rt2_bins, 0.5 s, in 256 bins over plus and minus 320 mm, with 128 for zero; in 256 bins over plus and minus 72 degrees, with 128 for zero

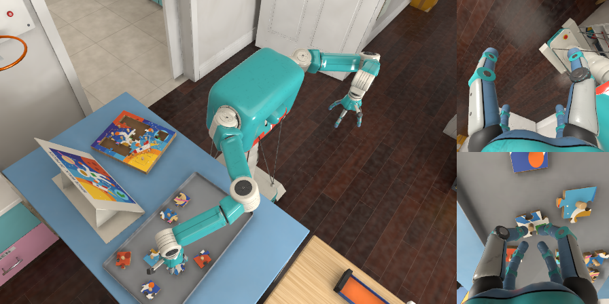R 221 -728 64, -1 1 -100, -65 76 1, 26, tips 0 -20 123, 20 0 123, 0 20 123, -20 0 123. L 368 204 211, 0 0 -100, 0 -100 0, 126, tips 0 73 123, 73 0 123, 0 -73 123, -73 0 123. Base. Camera 557 -904 1277, -34 46 -82, 76 65 5

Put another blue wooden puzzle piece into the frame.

0 129 127 127 128 128 129 203 128 128 128 128 128 128 128 128 128 128 128 128 128 128 128 128 128 128 0 128 128 128 128 128 128 128 128 128 128 128 128 128 128 128
